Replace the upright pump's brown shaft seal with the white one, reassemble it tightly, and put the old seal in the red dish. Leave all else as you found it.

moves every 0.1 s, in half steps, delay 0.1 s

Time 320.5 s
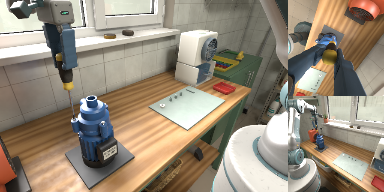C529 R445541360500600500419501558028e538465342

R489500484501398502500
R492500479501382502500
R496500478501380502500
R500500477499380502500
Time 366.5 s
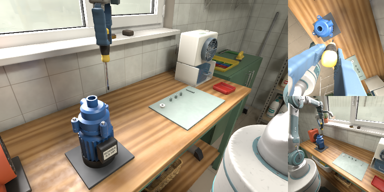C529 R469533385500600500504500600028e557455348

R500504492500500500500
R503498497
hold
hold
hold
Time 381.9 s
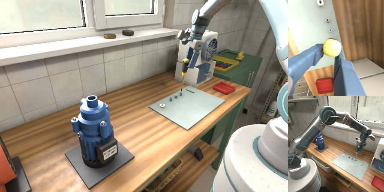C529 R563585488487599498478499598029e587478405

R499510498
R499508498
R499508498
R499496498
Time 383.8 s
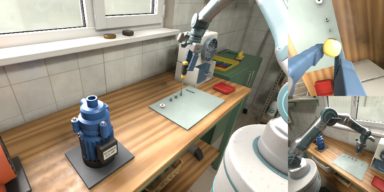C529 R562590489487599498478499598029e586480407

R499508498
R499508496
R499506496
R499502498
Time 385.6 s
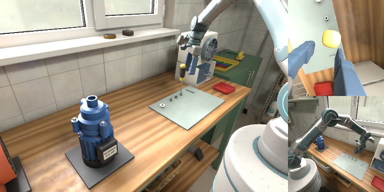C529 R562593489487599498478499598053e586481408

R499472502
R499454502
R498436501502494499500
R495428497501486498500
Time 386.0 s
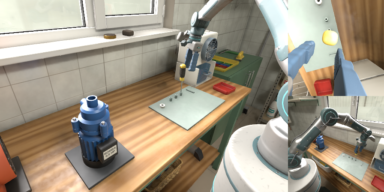C529 R562584490487599498477499597053e586478406

R492438494503470497500
R489456491503454497500
R486478487503440495500
R483490486505430494500
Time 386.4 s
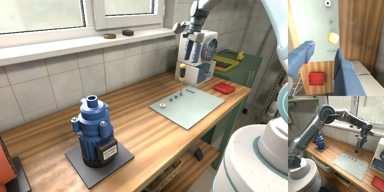C529 R560575489490599497449498586053e585476403

R483496484507424494500
R484496482507424494500
R484496482505426494500
R483496484505428494500
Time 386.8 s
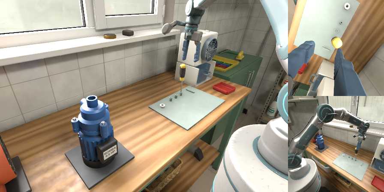C529 R557575486495600498415497552053e583475401

R486498487505434494500
R488498487503442495500
R491496490503458497500
R494496495501474498500
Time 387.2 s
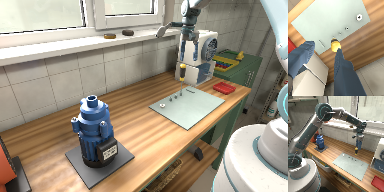C529 R554575484500600499400500509053e580473399

R499496496
R499498496500496500500
hold
hold
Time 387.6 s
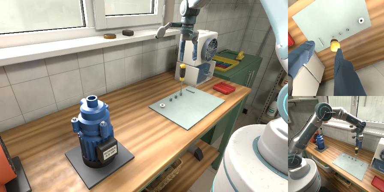C529 R554575483500600500400500500053e579473399

R496504495501498498500
R489514493502496493500
R484528488503492489500
R482540489503492489500
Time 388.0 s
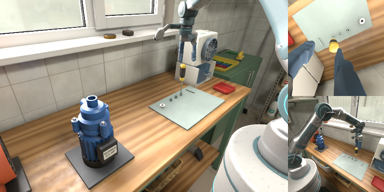C529 R552577483503600501400503498053e578473398

R491552492502494493500
R501556496
R508552498500498500500
R508538500
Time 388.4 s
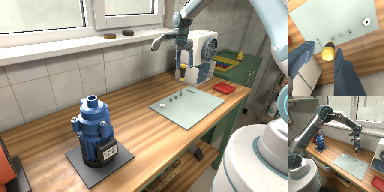C529 R551588482508600502400508495053e575476401

R508522498
R506508498
hold
hold
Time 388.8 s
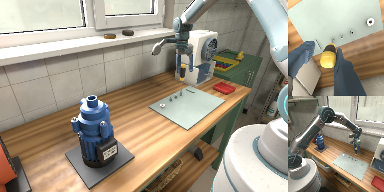C529 R552593482508600502400508494053e574478403

hold
R499498498500500500460
R501498498500500500460
R501498498502500499460
R501496498502500499465
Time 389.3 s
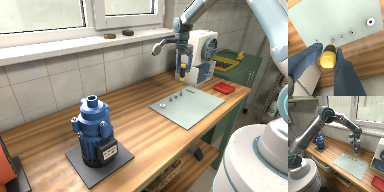C529 R552593482508600502400508494029e574478403

hold
hold
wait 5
R502494499
hold
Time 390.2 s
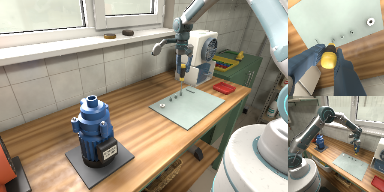C529 R552593482507600503400508494028e575478402

hold
hold
R501492498
R499486498
R499474496499498498500
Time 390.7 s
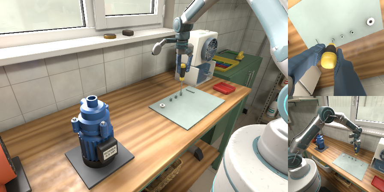C529 R552592482507600503400507494028e575478402

R498462492500494500500
R495446485499482502500
R495432474495468506500
R486420460494450508500
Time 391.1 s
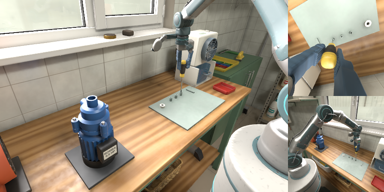C529 R551583480506600503401507485028e576472397

R479414450494436508500
R467414439495430506500
R459418433496428501500
R453424426496428499500
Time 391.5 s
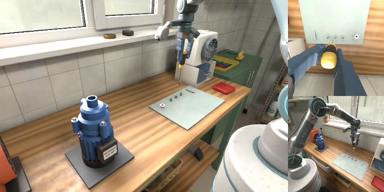C529 R547568472500600502415501448028e578465388

R449426425498428499500
R449426425498430499500
R448426424498428499500
R448428424498428499500
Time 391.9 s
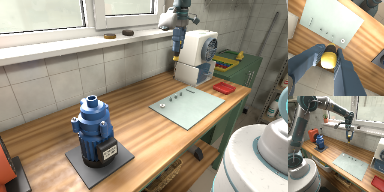C529 R537553457500600501452501413028e577457375

R444432425498426501500
R441440421498422501500
R436448419498418499500
R434456417499416498500
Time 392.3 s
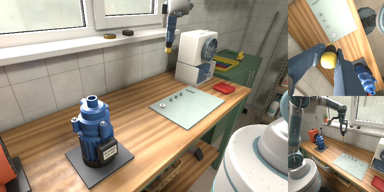C529 R524538439500600500511500401028e577451361

R432460418500416500500
R433462415500414500500
R433462415498414501500
R431466416498414501500
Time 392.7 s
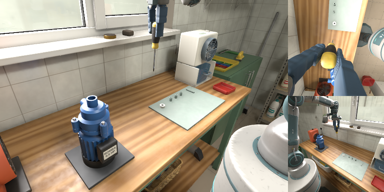C529 R509531422500600501567500426028e575449354

R428472419498414501500
R426482418500412500500
R424490420500412500500
R424498420500412500500
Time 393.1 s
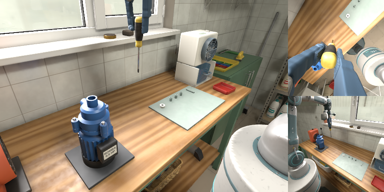C529 R494526405501600500598500480028e570450350

R423502423498414501500
R429510427498424501500
R438518437499438502500
R454526451501460502500
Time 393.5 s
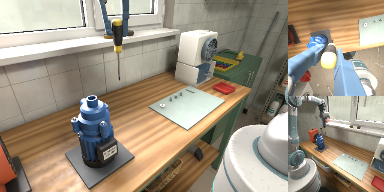C529 R480527391501600500594499533028e564452348

R468526463501478502500
R482522476
R492514486499498502500
hold
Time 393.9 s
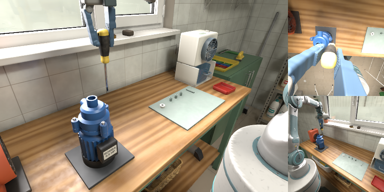C529 R472533383501600501586499551028e559453347

hold
hold
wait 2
R504498499
R506498498
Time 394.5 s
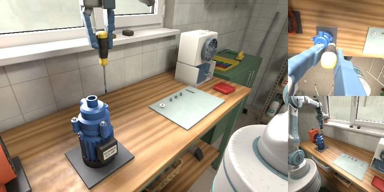C529 R471534383500600500586500551028e558453347

hold
hold
hold
R503502495500514500500
R501506489500532500500
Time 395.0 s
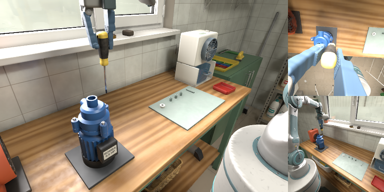C529 R471534383500600500586500551028e559453347

R501510483500552500500
R500514477500566500500
R499516475501572502500
R500516477498568501500
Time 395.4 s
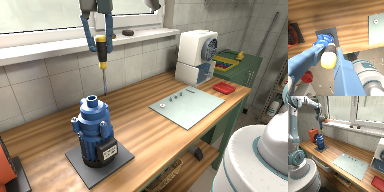C529 R471537380500600500598500519028e558453346

R501514483498550501500
R503514491498530501500
R503512495500514500500
R503508497
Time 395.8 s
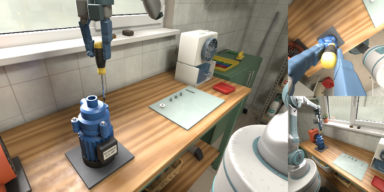C529 R470541376500600500598499481028e558454345

R503504497
R504500499501500502500
hold
hold
